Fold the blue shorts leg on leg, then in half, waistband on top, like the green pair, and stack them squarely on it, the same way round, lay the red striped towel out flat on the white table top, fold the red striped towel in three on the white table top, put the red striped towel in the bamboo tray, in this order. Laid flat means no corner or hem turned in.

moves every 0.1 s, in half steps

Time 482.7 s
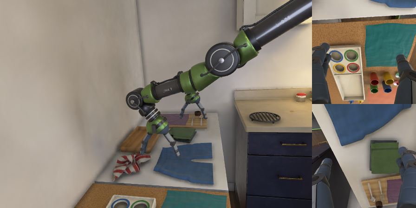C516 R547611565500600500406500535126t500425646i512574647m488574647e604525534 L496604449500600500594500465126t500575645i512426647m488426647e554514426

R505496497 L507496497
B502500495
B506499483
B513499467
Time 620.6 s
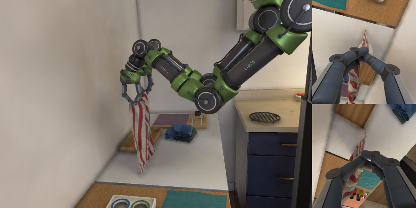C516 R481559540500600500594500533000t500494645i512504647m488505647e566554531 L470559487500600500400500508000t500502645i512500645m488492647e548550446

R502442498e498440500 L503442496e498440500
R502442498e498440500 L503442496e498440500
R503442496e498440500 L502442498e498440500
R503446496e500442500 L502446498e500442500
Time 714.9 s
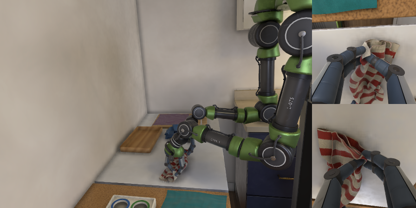C516 R531647523500600500600500510000t500492645i512504647m488505646e634594517 L511646477500600500406500535000t500508645i512495647m488495646e595594417

R483446517503502505500 L489446508503500507500
R479446519503502507500 L484446512503500507500
R479448519503502507500 L481448515503500507500
R474448520503502507500 L479448519503500507500
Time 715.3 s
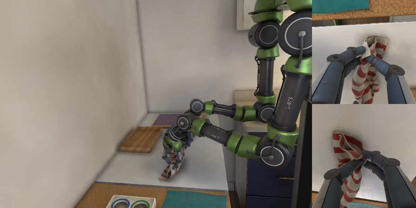C516 R528637527497600501600503509000t500492645i512504647m488505646e632594517 L509637479497600502407497535000t500508645i512495647m488495646e594594418

R472450522503502507500 L476450520503500509500
R472452524503502509500 L474452522503500509500
R472454526503502509500 L474456522503500509500
R472456526505502509500 L474456524503500509500
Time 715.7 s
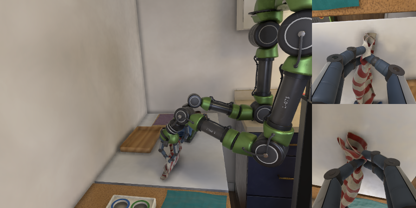C516 R523630530493600503599507508000t500492645i512504647m488505646e628595517 L504630482493600503407492535000t500508645i512495647m488495646e591593421

R471458528504504511500 L473458526504500511500
R471462530504504511500 L473462528504500511500
R473466530504504511500 L473466528504500511500
R475470526502504511500 L476472524503500509500
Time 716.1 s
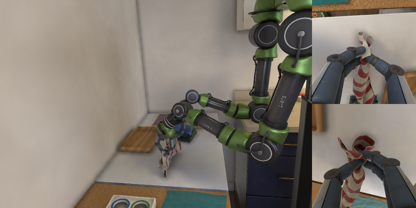C516 R519625534489599505599511506000t500492645i512504647m488505646e624594518 L500625486488599505407487535000t500508645i512495647m488495646e588592424

R480478521503504509500 L480478521503500507500
R485484516 L485482516503500507500
R490488511
L497494504
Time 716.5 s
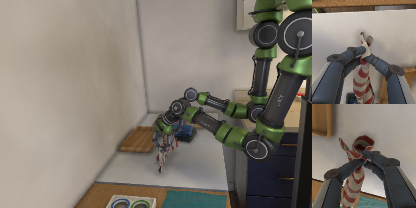C516 R515621538485599506599515505000t500492645i512504647m488505646e622594519 L497621489484599506408483535000t500508645i512495646m488495646e586591426

hold
hold
R502500498
hold
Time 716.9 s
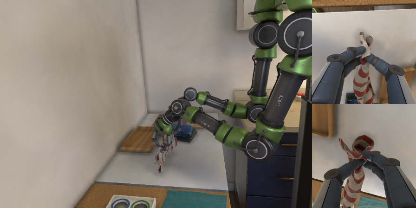C516 R515621538484599506599515505000t500492645i512504647m488505646e622594519 L497621490484598506408482535000t500508645i512495646m488495646e586591426

hold
hold
R502498498 L502498498
hold
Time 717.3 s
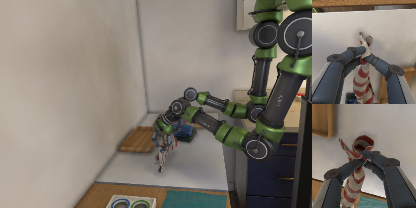C516 R515621538484599506599515505000t500492645i512504647m488505646e622594519 L497621490484598506408482535000t500508645i512495646m488495646e586591426

hold
R500500500500500502500 L500500498
R500502502501500504500 L498502498502500502500
R497504506501502506500 L494502497501500504500
